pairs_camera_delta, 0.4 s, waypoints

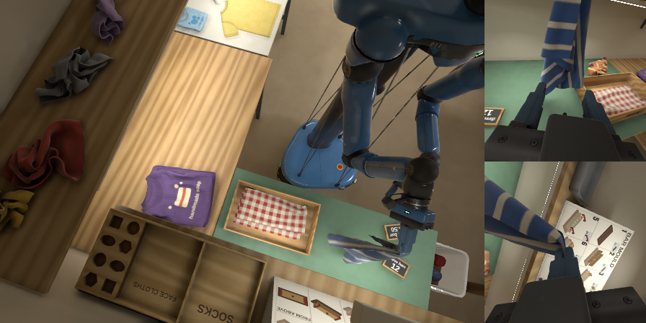R 463 243 764, -9 98 18, 42 21 -88, 3. L 600 173 1069, -61 79 6, -77 -61 18, 58. Base. Camera 1398, 0 -27 -96

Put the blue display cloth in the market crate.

R: position x=+2 y=+2 z=-2 rotation rx=+0.5 ry=-13.3 rz=-0.3 grip=+1 | L: position x=-7 y=+3 z=+0 rotation rx=-0.9 ry=-2.0 rz=-3.4 grip=-3 | base forward=+0 left=+0 turn_left=+0.0
